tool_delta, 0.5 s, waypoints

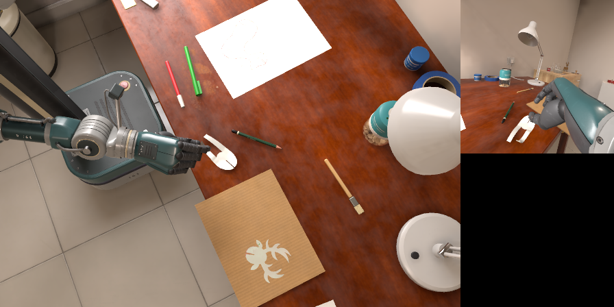R -76 806 257, 72 66 20, 66 -56 -50, 11, tips 15 29 125, 16 65 125, 6 44 74, -10 40 66, -21 39 60. Camera 1650, -1 96 29, 100 1 0

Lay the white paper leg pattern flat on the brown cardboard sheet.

R499454525507475567499t500500500i500501501m500500500r500500500l500500500
